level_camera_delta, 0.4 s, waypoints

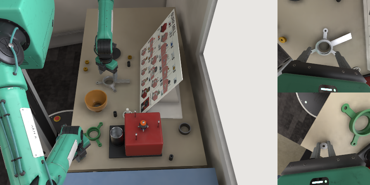R -260 1134 495, 0 100 -1, 68 0 74, 23. L -163 1083 943, -1 100 -1, 83 0 -55, 86. Base. Camera 1887, 0 79 61, 100 0 0

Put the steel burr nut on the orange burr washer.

R508458503500490500491 L500500500 B500500500
